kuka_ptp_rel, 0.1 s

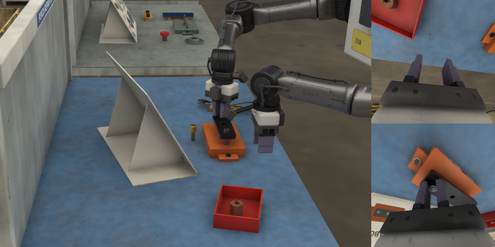R joints 80 26 -97 90 81 -79 -152, 545 -98 86, 0 0 -100, -60 80 0, 16. L joints 72 45 -77 93 78 -91 33, 562 268 140, -1 0 -100, -21 -98 0, 46. Torso joints 384. Base. Camera 1174 1531 787, -27 -88 -39, -96 29 2

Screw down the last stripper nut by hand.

R: PTP_REL {A1 0.23, A2 -0.04, A3 -0.31, A4 -0.01, A5 0.23, A6 0.18, A7 11.98}
R: GRIP(0.0)
